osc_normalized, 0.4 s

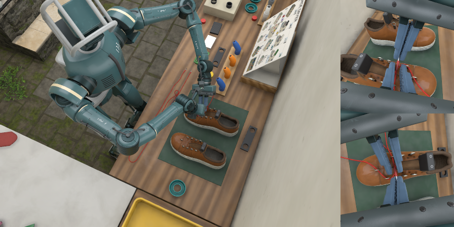R 531 59 123, 30 32 -90, 93 9 35, 2. L 531 94 113, 30 -73 -61, -93 -9 -35, 12. Base. Camera 676 -530 1392, -20 38 -90, 90 43 -2

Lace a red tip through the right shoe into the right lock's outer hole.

[0.000, 0.000, 0.000, 0.000, 0.000, 0.000, 1.00, 0.001, -0.003, -0.001, 0.004, 0.005, 0.004, 0.99, 0.000, 0.000, 0.000]
